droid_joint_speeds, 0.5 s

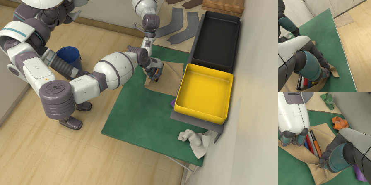R joints 143 36 -111 111 79 -48 39, 719 9 861, -7 -5 -100, 74 67 -8, 0, tips 18 51 153, 30 61 154, 4 59 154. L joints 122 59 -92 117 101 -50 -25, 640 122 822, 0 -3 -100, -21 98 -3, 0, tips 21 -46 154, 30 -63 155, 4 -58 153. Torso joints 285. Base. Camera 931 -805 1918, -19 53 -83, 95 32 -1

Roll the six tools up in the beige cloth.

[0.00, 0.00, 0.00, 0.00, 0.00, 0.00, 0.00, 1.00, 0.000, 0.000, 0.000, 0.000, 0.000, 0.000, 0.000, 0.000, 0.000, 0.02, 0.03, 0.03, -0.01, 0.05, -0.05, -0.03, 1.00, 0.000, 0.000, 0.000, 0.000, 0.000, 0.000, 0.000, 0.000, 0.000, 0.000, 0.000, 0.000, 0.000]
